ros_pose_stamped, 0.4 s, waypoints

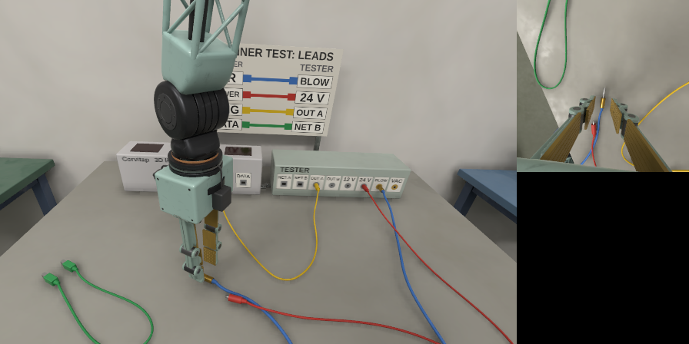R 495 -465 56, 0 0 -100, -45 -89 0, 40. Camera 411 -67 507, -5 -87 -49, -100 3 5
pose: {position: {x: 0.4954, y: -0.4646, z: 0.0565}, orientation: {x: 0.972, y: -0.234, z: 0.000, w: 0.001}}
gripper: {position: 0.0398}

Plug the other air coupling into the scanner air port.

pose: {position: {x: 0.4831, y: -0.4596, z: 0.0267}, orientation: {x: 0.973, y: -0.230, z: 0.000, w: 0.001}}
gripper: {position: 0.0297}
